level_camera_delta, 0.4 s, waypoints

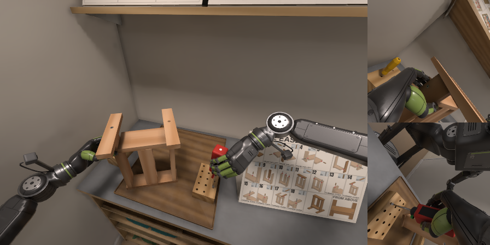R 124 430 316, -58 71 39, -47 9 -88, 36, tips 16 22 124, 22 73 125, 4 72 125, -12 70 122, -27 68 109. L -243 386 363, 98 0 21, 21 2 -98, 53, tips 15 -14 124, 21 -82 126, 4 -82 125, -13 -82 122, -27 -77 109. Base. Head -13 38. Camera 639, 0 61 79, 100 0 0

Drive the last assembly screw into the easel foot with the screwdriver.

R503502499499501501485t500540484i498476494m500487496r500494498l500498500 L500501500499500500485t503448479i500530493m500518496r500508499l500500500 B500500500
